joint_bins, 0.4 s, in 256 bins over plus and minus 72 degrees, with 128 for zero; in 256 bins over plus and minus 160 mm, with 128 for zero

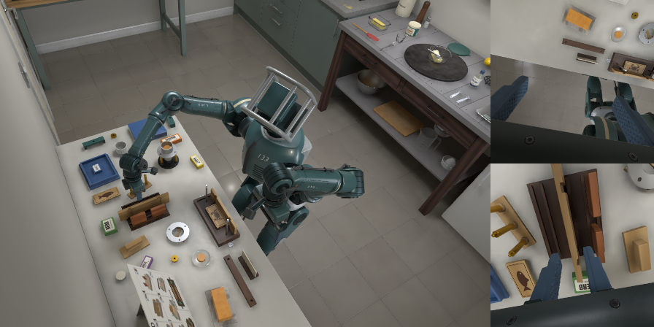R joints 109 22 -125 69 -62 73 35, 571 -169 150, -1 0 -100, -5 100 0, 30. L joints 1 145 20 75 144 -115 8, 327 373 550, 0 0 -100, 0 -100 0, 110. Torso joints 402. Base. Camera 715 775 1449, -38 -53 -76, -86 49 9

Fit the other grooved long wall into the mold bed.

124 127 128 125 126 126 130 69 128 128 128 128 128 128 128 255 128 128 128 128
